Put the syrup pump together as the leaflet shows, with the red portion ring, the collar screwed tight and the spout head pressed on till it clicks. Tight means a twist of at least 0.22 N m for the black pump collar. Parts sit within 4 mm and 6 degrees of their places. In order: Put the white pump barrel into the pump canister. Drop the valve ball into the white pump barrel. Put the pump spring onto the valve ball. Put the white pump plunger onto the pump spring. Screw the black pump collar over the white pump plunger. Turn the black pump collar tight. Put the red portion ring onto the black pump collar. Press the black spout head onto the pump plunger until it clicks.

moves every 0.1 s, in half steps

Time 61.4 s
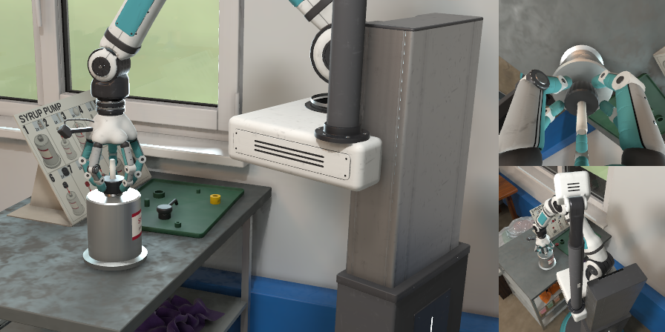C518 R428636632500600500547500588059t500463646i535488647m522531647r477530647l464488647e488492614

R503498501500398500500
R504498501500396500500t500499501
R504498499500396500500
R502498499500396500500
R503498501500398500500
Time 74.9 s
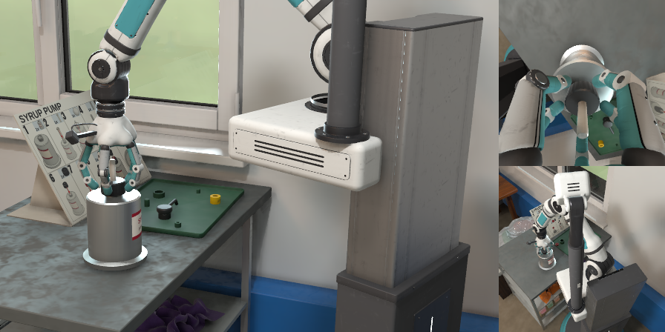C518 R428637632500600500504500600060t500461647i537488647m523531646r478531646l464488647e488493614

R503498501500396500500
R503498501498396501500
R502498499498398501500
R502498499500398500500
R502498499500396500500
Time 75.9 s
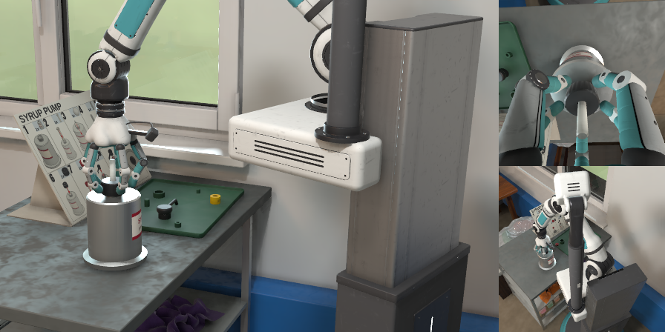C518 R428637632500600500406500467060t500461647i537488647m523531646r478531646l464488647e488493614

R504496499500396500500
R504498501500398500500
R503498501500398500500
R503498501500398500500t500501500i499500500m499500500r500499500l501500500
R502498499498424501500t500505500i496501500m497497500r502496500l505502500
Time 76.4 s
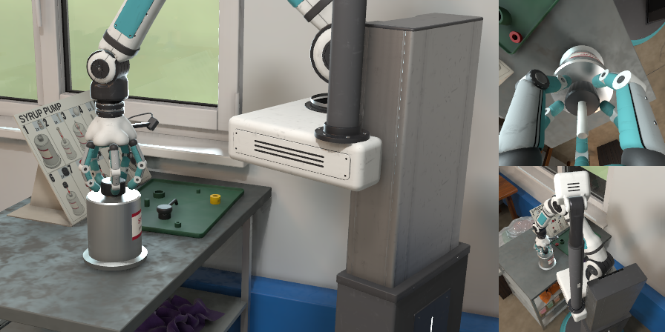C518 R428637632501600500474500403060t500462647i536488647m523531646r478531646l464488647e488493614

R504498499499458503500t500505500i495502500r503496500
R504498501501480502500t500505500m497496500r503496500l505502500
R503498501500492500500t500505500i495502500m497496500r503496500l505502500
Rt500505500i495502500m497496500r503496500l505502500
R502498499500504500500t500500499i499500500m499499500r500501500l500500499
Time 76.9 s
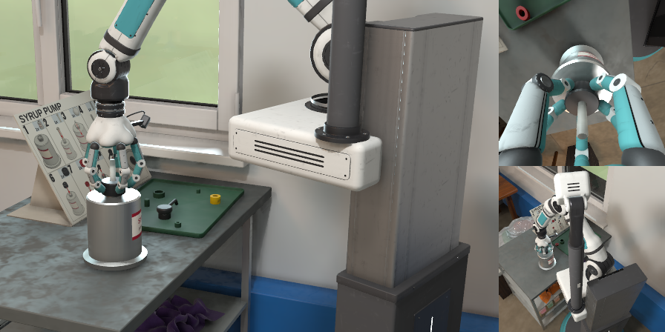C518 R428637632500600500495500400049t500468647i531490647m519527647r481526647l470490647e488493614

R504498499500516500500t500504498i495501498m497496498r503496498l505501498
R504498499500530500500t500507497i492503496m495493496r505492496l509502496
R503498501500558500500t500507498m495494497
R503498501500586500500i493503497r504493497
R502496499500598500500
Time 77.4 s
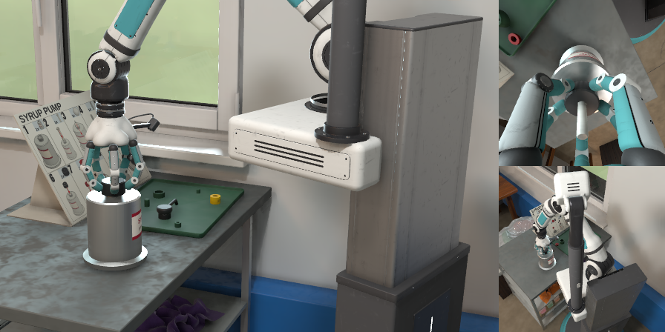C518 R428637632500600500454500411047t500468647i530490646m518526646r482525646l470490646e488493614

R504496499500602500500m496494498
R502496499500602500500
R503496501500602500500
R504496501502602499500
R504496499500602500500
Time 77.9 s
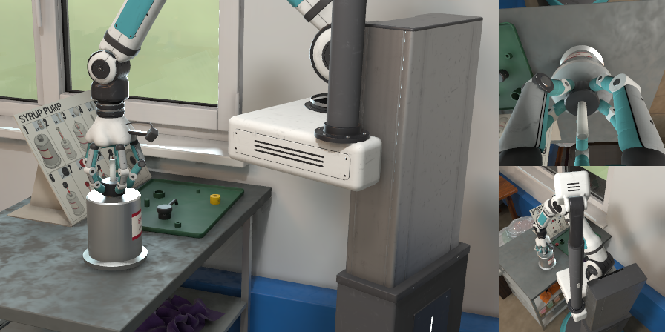C518 R428637632501600500401501487047t500468647i530490646m519526646r482525646l470490646e488493614

R502496499500602500500
R503496501500602500500
R502496499500602500500
R502496499500602500500
R502496499500602500500
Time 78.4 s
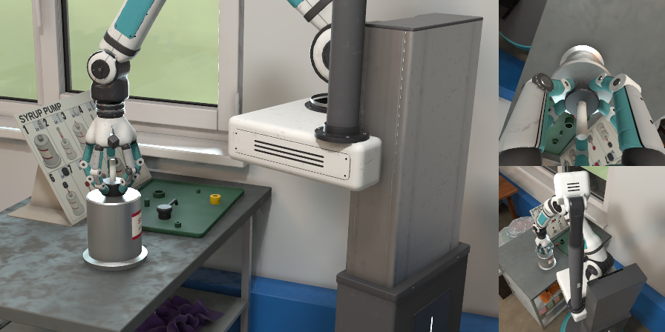C518 R428637632501600500432501574047t500468647i530490646m518526646r481525646l470490646e488493614

R502496499500602500500
R504494501500602500500
R504494501500602500500
R502496499502602499500
R502494499502602499500
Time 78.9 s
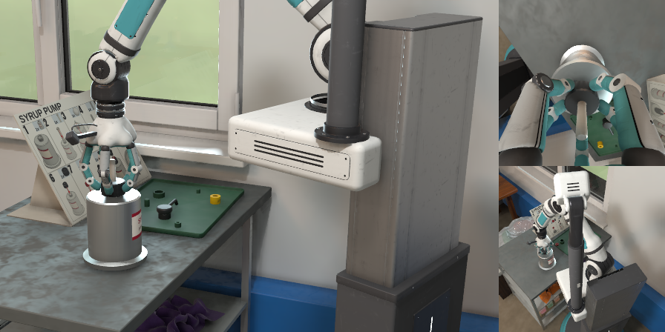C518 R428637632501600500522500598047t500468647i530490646m519526646r482526646l470490646e488493614

R502494499500602500500
R503494501501602502500
R503494501501602502500
R502494499500602500500
R502496499500602500500i494505498m493496497r501491498l509498498
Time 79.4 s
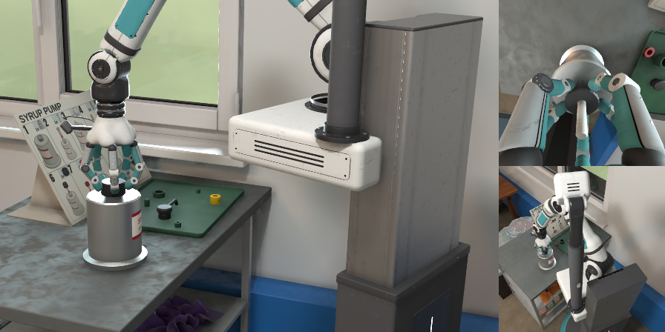C518 R428637632500600500592500539047t500469647i529488646m522524647r483527646l470493646e488493614

R504498501500600500500
R504498501500570500500i495508498m490497497r500490497l509496498
R504498499500530500500
hold
hold
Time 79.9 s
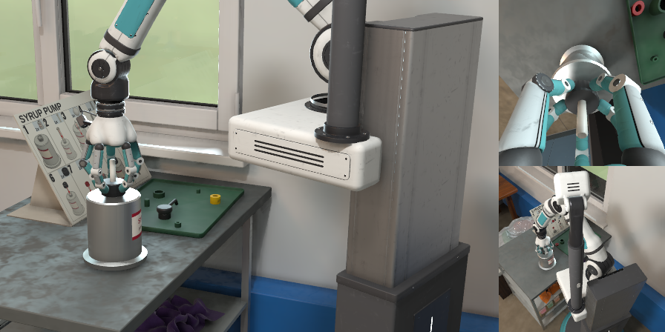C518 R428637632500600500600500491047t500468647i531491647m519526646r482525646l470490647e488493614

Rt500505498i495504498m494497498r501493498l507499498
R503498501t500502499i498501499m497498499r501497499l503500499
Rt500499500i500499500m501500500r500501500l499500500
hold
Ri501500500m501501500r499501500
Rt500499500l499499500
Rt500498500i503500500m501502500r498502500l498499500
Rt500494500i505498500m503505500r497504500l494497500
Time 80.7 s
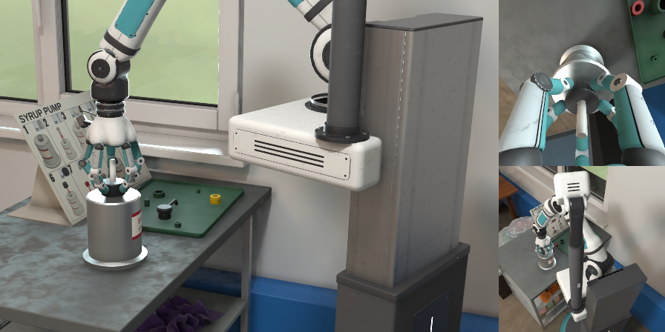C518 R428637632500600500599500490052t500466647i533490647m521527647r480528647l468490647e488493614

Rt500495500m502504500l495498500
hold
Rr499501500
R504486499
R504468499
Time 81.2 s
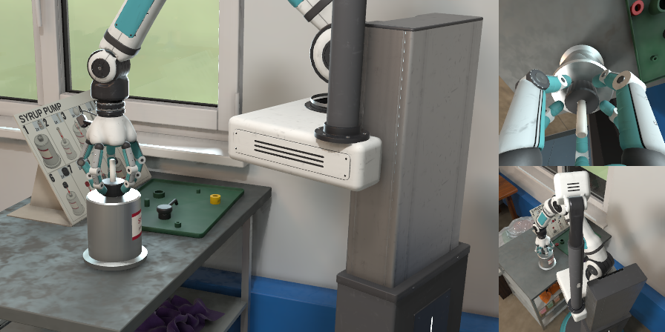C518 R428636632500600500599500490061t500461647i537488647m523531647r478531647l463488647e488492614

R503446501
R503434501
R503440501
R502454499
R502474499
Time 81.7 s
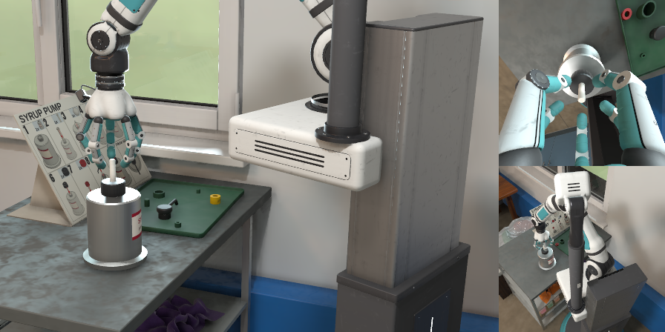C518 R428622632500600500599500490061t500461647i537488647m523531647r478531647l463488647e497486612

hold
hold
hold
Rt500495502i508498502m503505502r497504502l492498502
Rt500480504i525492505m512517504r488516504l471490503
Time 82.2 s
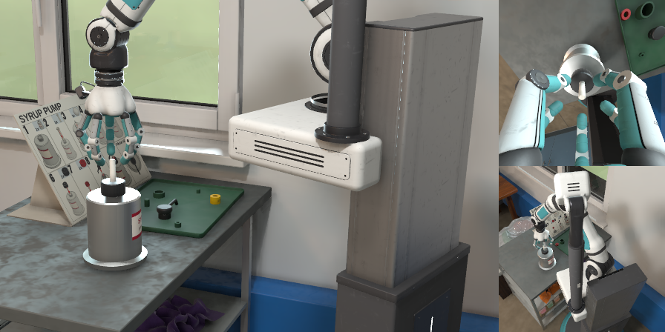C518 R428621632500600500599500490068t500458648i541487648m525534648r476534648l458487649e497485611

Rt500467503i550484498m522531503r478530503l444482494
Rt500461499i558481486m524533499r476533499l438480483
Rt500470496i543486484m518525496r481526496l455485480
Rt500483496m510514496
Rt500492497i512496491l491497492
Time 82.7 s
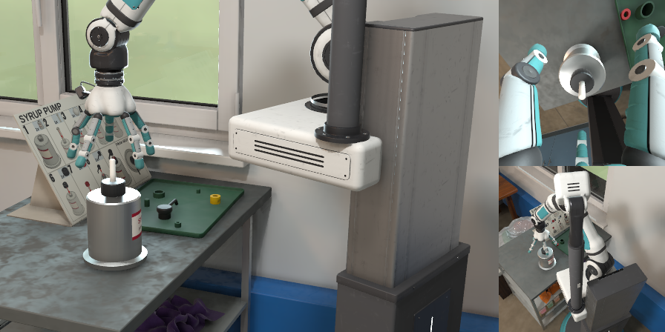C518 R428621632500600500599500490158t500412647i605466636m552572648r448572648l392465634e497485611

Rt500497499i507498494r498502499l496499496
Ri506498495
R504498501500498500500t500504500i504498496m500499499r500500499l497499497
R507492508500476500500t500508500m497496499r503497499
R512486517500448500500t500511500m496494500r505494500
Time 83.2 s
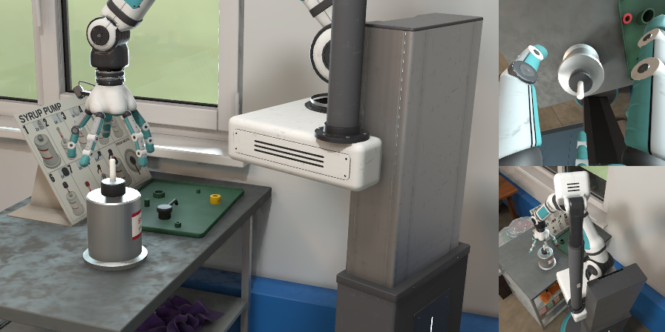C518 R429620633500600500600500503155t500416647i611464631m551569647r449570647l390464632e497485612

R518488534500432500500t500511500m495493500r506492500
R521496552500430500500t500508500m494492500r506492500
R521506571500430500500t500506500m494492500r506492500
R517516583500430500500t500504500m494492500r506492500
R510526587500430500500t500504500m494491500r506491500
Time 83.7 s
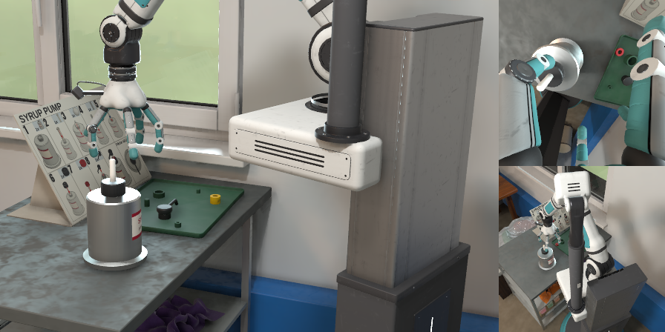C518 R433621648500600500581500558128t500428647i610464632m543558647r458558647l390464632e498486618

R503536585500428500500t500505500m493491500r506491500
R495544582501428502500t500507500m493491500r506491500
R489550575501430502500t500508500m493491500r506491500
R485556568500430500500t500508500m494491500r506491500
R481564563500430500500t500508500m494491500r507491500
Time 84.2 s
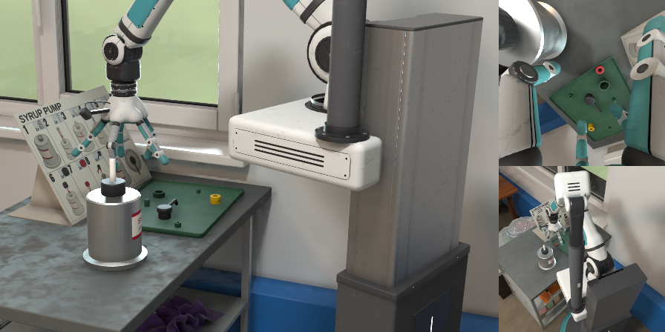C518 R429636671501600499521501598096t500439647i610464632m532543647r468544647l390464632e490498632

R478572554501430502500t500508500m493491500r507491500
R478576547503428501500t500508500m493491500r507491500
R480580536503428501500t500508500m493490500r507490500
R484582527501430502500t500509500m493490500r507490500
R491574518501430502500t500510500m496494500r505494500
